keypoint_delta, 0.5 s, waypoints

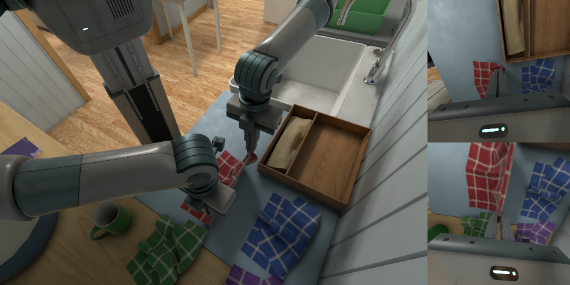R -64 552 183, 0 100 1, 83 1 -55, 9. L 55 529 363, 0 100 0, 83 0 -55, 2. Base. Camera 669, -9 81 59, 99 11 0

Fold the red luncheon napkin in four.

R496540502503499496496499501 L495543506505499498497499503 B500500500
